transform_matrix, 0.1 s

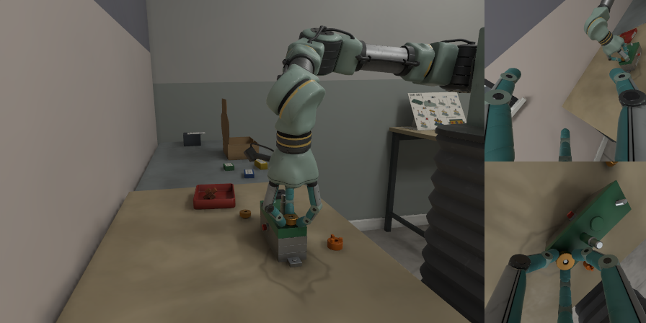R 525 -88 88, -6 -23 -97, -96 -24 12, 24, tips 0 -20 146, 18 10 146, -17 10 146. L 417 309 325, 79 -61 -11, -61 -76 -21, 142, tips 0 82 147, 71 -41 147, -71 -41 147. Base. Camera 725 466 337, -18 -96 -23, -98 19 -2
right matrix: 0.262 -0.963 -0.064 0.525 -0.943 -0.242 -0.231 -0.088 0.207 0.120 -0.971 0.088; gripper: 0.024; thumb: 0.000 -0.020 0.146; index: 0.018 0.010 0.146; middle: -0.017 0.010 0.146
left matrix: -0.047 -0.615 0.787 0.417 -0.234 -0.759 -0.607 0.309 0.971 -0.213 -0.108 0.325; gripper: 0.142; thumb: 0.000 0.082 0.147; index: 0.071 -0.041 0.147; middle: -0.071 -0.041 0.147
base: 0.000 0.000 0.000

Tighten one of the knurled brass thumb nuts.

right matrix: -0.389 -0.900 -0.196 0.525 -0.898 0.418 -0.140 -0.088 0.208 0.121 -0.971 0.088; gripper: 0.009; thumb: 0.000 -0.009 0.142; index: 0.002 0.004 0.139; middle: -0.003 0.000 0.139
left matrix: -0.047 -0.615 0.787 0.417 -0.234 -0.759 -0.607 0.309 0.971 -0.212 -0.108 0.325
